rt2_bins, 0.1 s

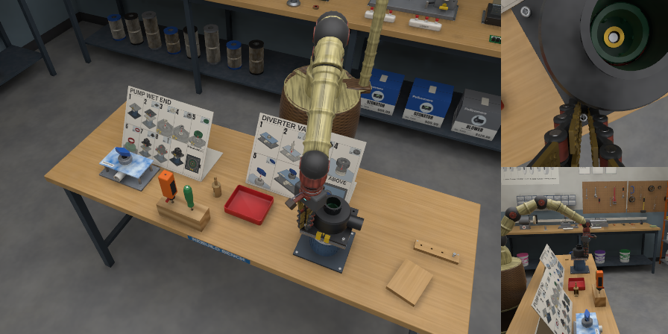R 739 -110 177, 0 0 -100, 74 67 0, 7. Base. Camera 1516 -243 1259, -69 -4 -72, -4 100 -2

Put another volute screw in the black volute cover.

0 128 128 128 128 128 128 221 128 128 128
